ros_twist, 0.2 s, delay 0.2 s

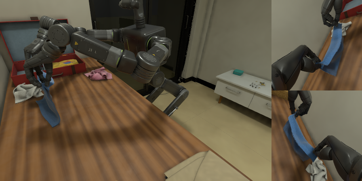R 676 6 199, 14 0 -99, 82 57 11, 0, tips 11 48 123, 21 49 125, 4 65 124, -12 52 122, -28 55 109. L 676 208 200, 14 0 -99, -81 58 -12, 3, tips 15 -34 126, 21 -50 125, 4 -53 125, -12 -47 121, -27 -49 109. Base. Camera 652 851 471, -47 -72 -51, -84 54 0

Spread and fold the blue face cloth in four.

right_twist: {linear: {x: -0.089, y: 0.003, z: -0.082}, angular: {x: 0.02, y: 0.05, z: -0.01}}
right_gripper: {position: 0.001}
right_thumb: {thumb_x: 0.000, thumb_y: 0.000, thumb_z: 0.000}
right_index: {index_x: 0.000, index_y: 0.000, index_z: 0.000}
right_middle: {middle_x: 0.000, middle_y: 0.000, middle_z: 0.000}
right_ring: {ring_x: 0.000, ring_y: 0.000, ring_z: 0.000}
right_little: {little_x: 0.000, little_y: 0.000, little_z: 0.000}
left_twist: {linear: {x: -0.085, y: 0.002, z: -0.080}, angular: {x: 0.01, y: 0.08, z: 0.01}}
left_gripper: {position: 0.000}
left_thumb: {thumb_x: 0.000, thumb_y: 0.000, thumb_z: 0.000}
left_index: {index_x: 0.000, index_y: 0.000, index_z: 0.000}
left_middle: {middle_x: 0.000, middle_y: 0.000, middle_z: 0.000}
left_ring: {ring_x: 0.000, ring_y: 0.000, ring_z: 0.000}
left_little: {little_x: 0.000, little_y: 0.000, little_z: 0.000}
cmd_vel: {linear: {x: 0.000, y: 0.000}, angular: {z: 0.00}}
